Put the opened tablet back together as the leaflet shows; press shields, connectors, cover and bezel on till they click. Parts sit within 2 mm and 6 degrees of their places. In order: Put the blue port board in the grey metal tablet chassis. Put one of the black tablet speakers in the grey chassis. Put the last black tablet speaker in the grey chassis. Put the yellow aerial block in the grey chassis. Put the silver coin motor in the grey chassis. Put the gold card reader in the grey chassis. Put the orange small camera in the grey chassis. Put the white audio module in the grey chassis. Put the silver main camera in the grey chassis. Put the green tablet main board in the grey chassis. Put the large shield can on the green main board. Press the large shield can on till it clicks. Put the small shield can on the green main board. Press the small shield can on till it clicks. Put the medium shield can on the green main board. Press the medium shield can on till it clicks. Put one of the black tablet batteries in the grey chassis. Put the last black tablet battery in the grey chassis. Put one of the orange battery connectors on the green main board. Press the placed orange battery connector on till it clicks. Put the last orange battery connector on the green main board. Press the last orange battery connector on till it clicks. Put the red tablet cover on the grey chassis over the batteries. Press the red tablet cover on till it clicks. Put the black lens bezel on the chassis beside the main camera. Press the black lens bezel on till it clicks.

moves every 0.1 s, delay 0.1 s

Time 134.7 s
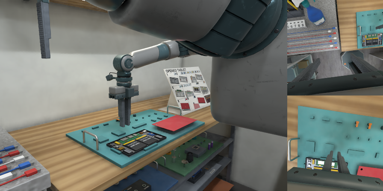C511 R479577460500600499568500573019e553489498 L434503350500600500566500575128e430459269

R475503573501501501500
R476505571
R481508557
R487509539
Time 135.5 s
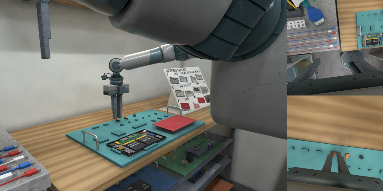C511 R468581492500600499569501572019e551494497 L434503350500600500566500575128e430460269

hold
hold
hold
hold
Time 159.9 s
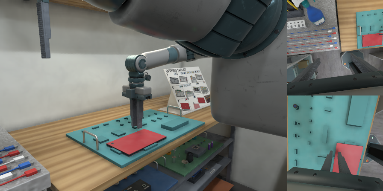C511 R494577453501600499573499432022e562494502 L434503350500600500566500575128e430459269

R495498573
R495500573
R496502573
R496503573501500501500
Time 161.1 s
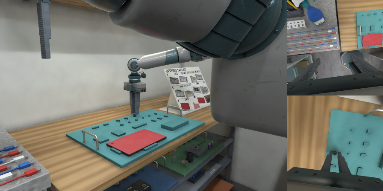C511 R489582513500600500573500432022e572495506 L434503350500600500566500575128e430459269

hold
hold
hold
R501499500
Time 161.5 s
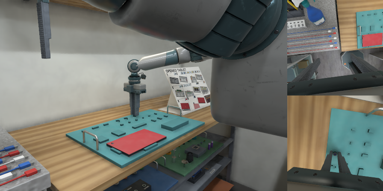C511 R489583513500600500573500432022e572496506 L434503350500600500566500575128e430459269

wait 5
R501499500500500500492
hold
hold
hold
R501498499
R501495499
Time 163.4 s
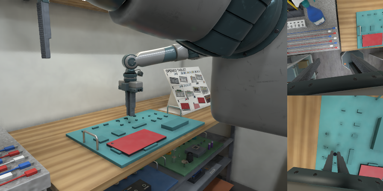C511 R484576483500600501573501432016e565492504 L434503350500600500566500575128e430459269

R488498420
R488499420
R488500420
R488502419
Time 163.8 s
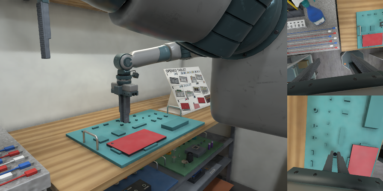C511 R479576455500600501573500432016e551493497 L434503350500600500566500575128e430459269

R487504420e453508469
R487506420e452509465
R489508430e457508466
R493509447e468511472
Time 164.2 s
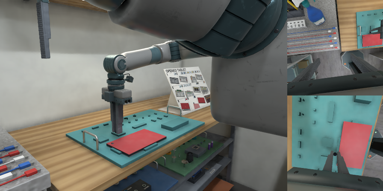C511 R474578429500600501573500432015e535496486 L434503350500600500566500575128e430459269

R496509468
R499507485
R500505495
R501503499
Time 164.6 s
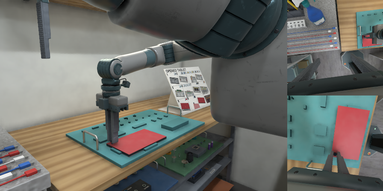C511 R473581420500600500573500432016e530498481 L434503350500600500566500575128e430459269

hold
hold
hold
hold
hold
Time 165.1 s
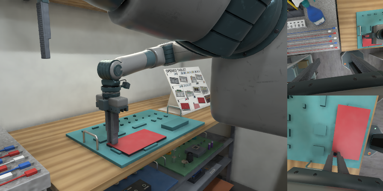C511 R473581420500600500573500432016e530499481 L434503350500600500566500575128e430459269

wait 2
R501499500500500500503
hold
R501498500
R502496500
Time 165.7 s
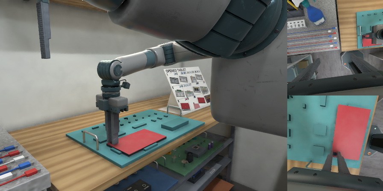C511 R473581420500600500573500432019e530499481 L434503350500600500566500575128e430459269

R501495500
hold
hold
hold
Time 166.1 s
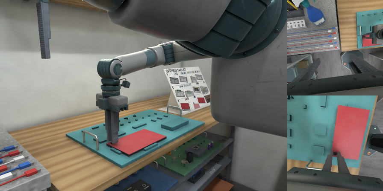C511 R473580420500600500573500432019e530498481 L434503350500600500566500575128e430459269

R501499500500499501482
hold
hold
R502499500500500500500
R502501500
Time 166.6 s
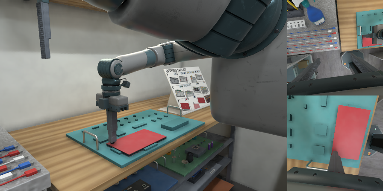C511 R473580420500600500574500432000e530498481 L434503350500600500566500575128e430459269

R501503500
R501507500
R501509500
R502510500
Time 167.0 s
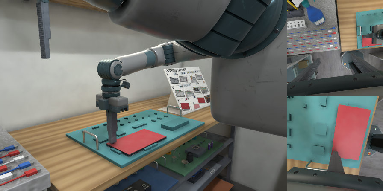C511 R473581420500600500574500432000e530499481 L434503350500600500566500575128e430459269

hold
hold
R502501500
R502493500
R505484502
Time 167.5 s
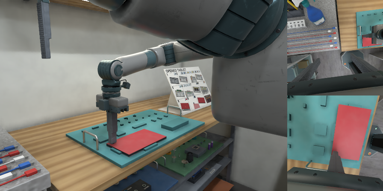C511 R473581420500600500574501432000e530499481 L434503350500600500566500575128e430459269

R510472504500500500540
R518458509500500500540
R523448513500500500540e517465518
R527443516500500500540
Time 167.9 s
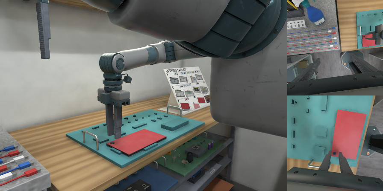C511 R475574422500600500574500432041e532495484 L434503350500600500566500575128e430459269

R528443516500500500540
R525454513500500499540
R519468510500500499533
R512483506
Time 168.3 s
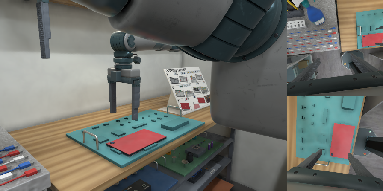C511 R485554427499600500574501432128e542481491 L434503350500600500566500575128e430460269

hold
hold
R502499500
hold
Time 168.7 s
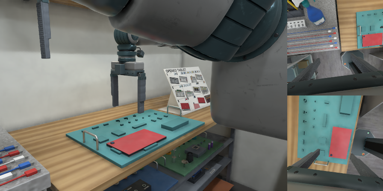C511 R486551428500600500574500432128e543480492 L434503350500600500566500575128e430460269

hold
hold
hold
L502499501
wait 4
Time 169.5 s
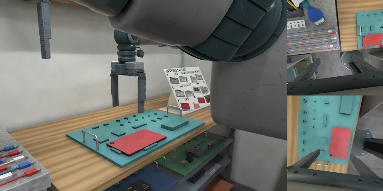C511 R486551428500600500574500432128e542480492 L434503350500600500566500575128e430460269

L502498500
hold
hold
L502499500
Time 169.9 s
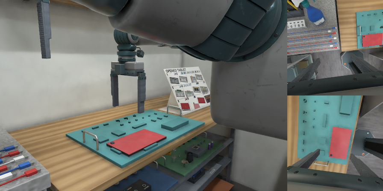C511 R486551428500600500574500432128e542480492 L434503350500600500566500575128e430460269

hold
hold
hold
hold
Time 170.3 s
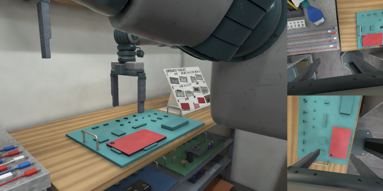C511 R486551428500600500574500432128e542480492 L434503350500600500566500575128e430460269

done
